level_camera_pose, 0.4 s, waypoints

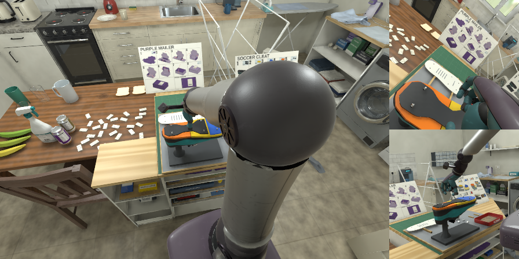R -30 537 506, -1 100 0, -19 0 98, 30, tips 16 16 107, 16 78 108, 6 44 74, -10 40 66, -21 39 59. Base. Camera 784, 0 76 65, 100 0 0
R493634376499600500481500598030t500500500i500500500m500500500r500500500l500500500 B500500500

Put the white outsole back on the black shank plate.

R493633377500600500481500598031t501498503i500503505m500500505l501500500
